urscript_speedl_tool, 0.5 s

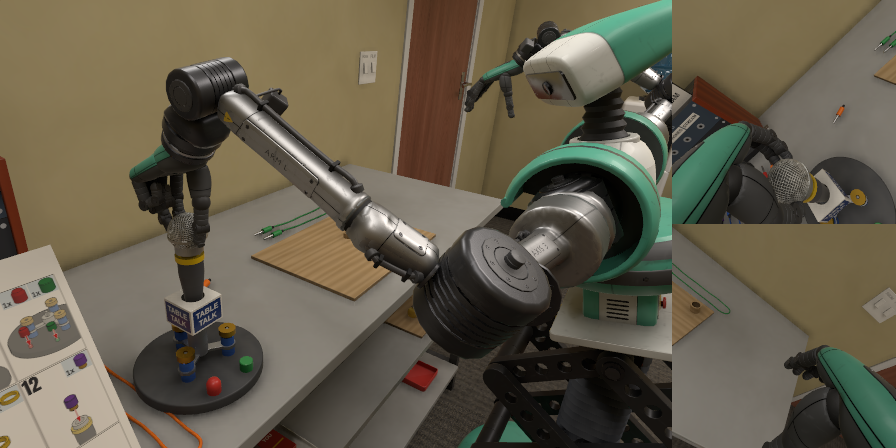R 423 195 1252, 0 100 0, -82 0 58, 96, tips 15 -12 123, 21 106 124, 4 106 125, -13 107 122, -28 104 102. L -189 259 557, 1 100 0, 73 0 -69, 44, tips 15 -15 124, 24 -74 125, 7 -74 125, -10 -43 56, -22 -42 51. Base. Camera 496, 2 40 92, 100 -4 0

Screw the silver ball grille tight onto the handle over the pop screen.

speedl(in_tool([0.000, 0.000, 0.000, 0.00, 0.00, 0.00]), a=5) # right
rq_move(0) # right
set_thumb([0.000, 0.000, 0.000]) # right
set_index([0.000, 0.000, 0.000]) # right
set_middle([0.000, 0.000, 0.000]) # right
set_ring([0.000, 0.000, 0.000]) # right
set_little([0.000, 0.000, 0.000]) # right
speedl(in_tool([0.003, -0.001, 0.000, 0.01, 0.00, 1.02]), a=5) # left
rq_move(178) # left
set_thumb([0.000, 0.000, 0.000]) # left
set_index([0.000, 0.000, 0.000]) # left
set_middle([0.000, 0.000, 0.000]) # left
set_ring([0.000, 0.000, 0.000]) # left
set_little([0.000, 0.000, 0.000]) # left
set_base([0.000, 0.000, 0.000])
